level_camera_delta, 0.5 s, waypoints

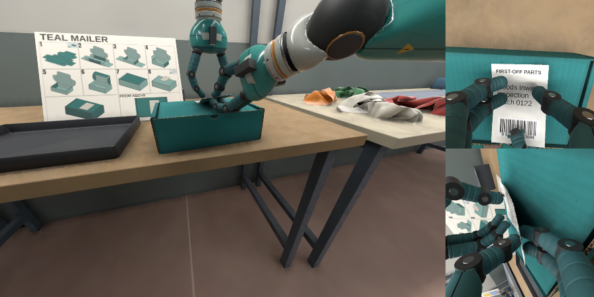R -12 56 366, -64 44 63, 17 88 -43, 0, tips 0 -6 145, 12 7 147, -12 10 147. L -36 52 433, -3 100 2, 95 2 31, 29, tips 0 24 146, 12 -23 147, -12 -23 147. Base. Head 0 28. Camera 962, 0 47 88, 100 0 0

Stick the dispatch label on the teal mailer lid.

R500501500500500501501t500503498i500499499m500498499 L504525499500500500501t500500500i500500500m500500500
